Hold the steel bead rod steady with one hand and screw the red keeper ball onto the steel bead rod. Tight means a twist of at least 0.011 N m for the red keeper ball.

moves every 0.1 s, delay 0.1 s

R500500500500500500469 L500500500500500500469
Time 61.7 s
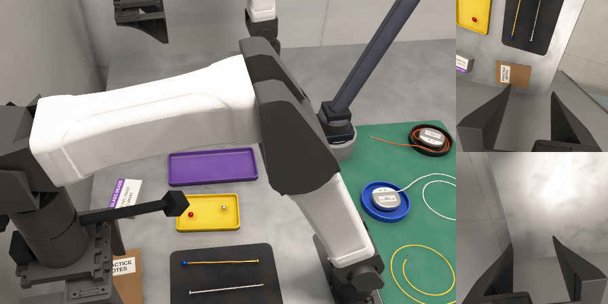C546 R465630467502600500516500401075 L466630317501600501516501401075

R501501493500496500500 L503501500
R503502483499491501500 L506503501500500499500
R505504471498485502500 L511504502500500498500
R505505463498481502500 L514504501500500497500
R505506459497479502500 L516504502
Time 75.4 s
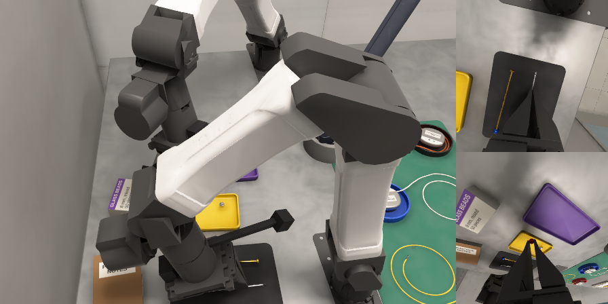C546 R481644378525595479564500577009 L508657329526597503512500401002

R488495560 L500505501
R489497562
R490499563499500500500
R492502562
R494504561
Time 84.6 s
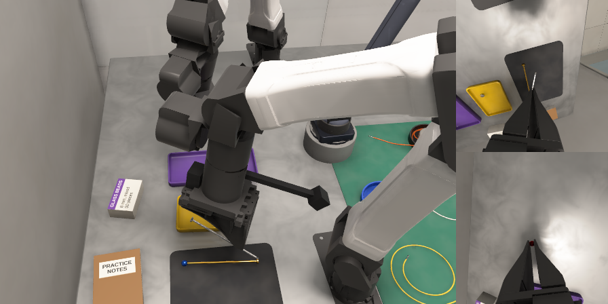C546 R478645428488597522593503536009 L504642340479596484465477409002

R504489486491520492500 L494487525494516515500
R504490486492520492500 L492487527495516516500
R503490484492521491500 L491487528495516517500
R502491482492521491500 L490487529496515517500
R502493481492521491500 L489488530496515517500
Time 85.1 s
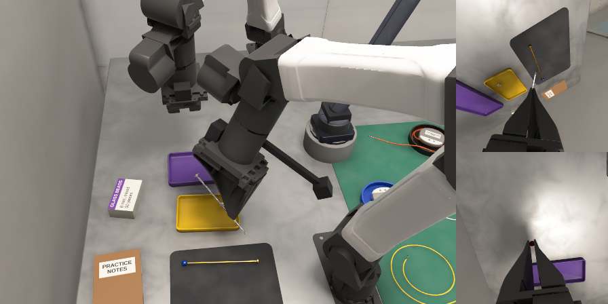C546 R479640421505599511600494506009 L501636351454587484452460422002

R502495481493521491500 L489488531497514518500
R502496479493521490500 L489488533498514518500
R502497477493521490500 L491490534498513517500
R502498476493520490500 L491492533498513517500
R501498476494520489500 L491494531498512516500
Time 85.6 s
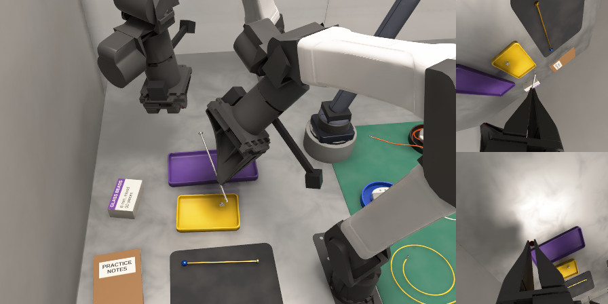C546 R480638413518598497596482480009 L497632364433574492449447432002

R501498476494520488500 L490493531498512517500
R501498476494520488500 L489493531499511516500
R502498478495520488500 L490493531500511516500
R502499479495520488500 L491494530500510516500
R502499481495520487500 L492494530501509516500
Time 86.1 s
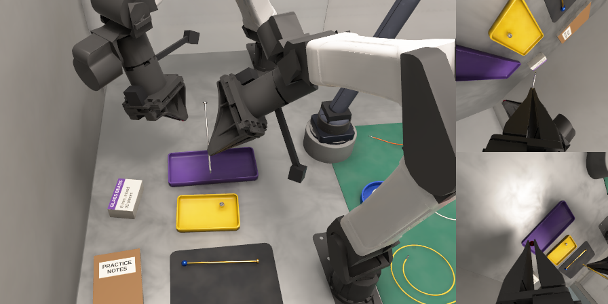C546 R481637402533592480580462454009 L493629378416553506454433442002

R501500482494519487500 L493494529501509516500
R500499483494519487500 L493495527502508516500
R500499485494518487500 L493496525503508515500
R500500488495518485500 L493498523504507514500
R500501490496518485500 L494499522504506514500
